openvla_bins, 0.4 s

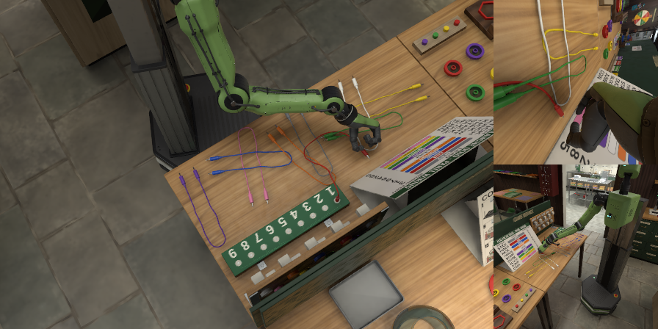R 371 -45 1762, 21 91 35, 88 -33 33, 9, tips 18 30 106, 18 64 108, 6 43 74, -10 40 66. Base. Camera 2512, -6 -36 -93

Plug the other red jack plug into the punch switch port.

129 129 132 130 138 114 23 128 128 128 128 128 128 128 128 128 128 128 128 128 128 128
